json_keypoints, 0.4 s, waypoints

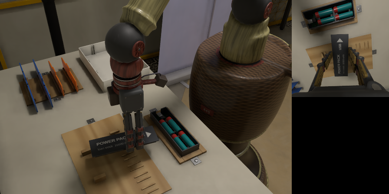R 616 36 79, -1 0 -100, 43 90 0, 58. Camera 951 455 650, -53 -56 -64, -73 69 -1
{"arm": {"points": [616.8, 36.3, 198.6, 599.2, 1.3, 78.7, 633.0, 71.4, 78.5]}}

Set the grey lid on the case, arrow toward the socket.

{"arm": {"points": [560.1, 48.8, 198.6, 568.1, 15.6, 78.5, 550.2, 82.2, 78.7]}}
